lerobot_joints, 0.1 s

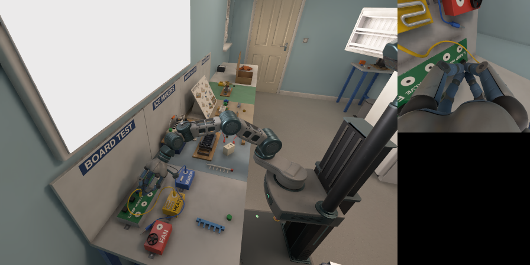R joints 39 -53 52 58 -33 27 18, 776 209 128, 42 60 -68, 77 16 62, 7, tips 0 -11 157, 13 0 160, 0 15 160, -10 0 158. Torso joints 541. Base. Camera 482 713 824, 8 -82 -57, -99 -11 2
{"j1.pos": 39.0, "j2.pos": -52.6, "j3.pos": 52.0, "j4.pos": 57.8, "j5.pos": -32.7, "j6.pos": 26.8, "j7.pos": 17.8, "grip.pos": 4, "thumb_x.pos": 0.0, "thumb_y.pos": -10.9, "thumb_z.pos": 157.3, "index_x.pos": 12.6, "index_y.pos": 0.0, "index_z.pos": 159.9, "middle_x.pos": 0.0, "middle_y.pos": 14.7, "middle_z.pos": 159.7, "ring_x.pos": -10.0, "ring_y.pos": 0.0, "ring_z.pos": 157.6, "t1.pos": 540.8, "forward.pos": 0.0, "left.pos": 0.0, "turn_left.pos": 0.0}

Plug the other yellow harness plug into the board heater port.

{"j1.pos": 38.4, "j2.pos": -51.7, "j3.pos": 51.8, "j4.pos": 59.4, "j5.pos": -33.0, "j6.pos": 25.7, "j7.pos": 26.1, "grip.pos": 0, "thumb_x.pos": 0.0, "thumb_y.pos": -7.6, "thumb_z.pos": 155.6, "index_x.pos": 1.9, "index_y.pos": 0.0, "index_z.pos": 154.5, "middle_x.pos": 0.0, "middle_y.pos": 4.3, "middle_z.pos": 155.0, "ring_x.pos": -4.9, "ring_y.pos": 0.0, "ring_z.pos": 154.9, "t1.pos": 540.8, "forward.pos": 0.1, "left.pos": 0.0, "turn_left.pos": 0.0}
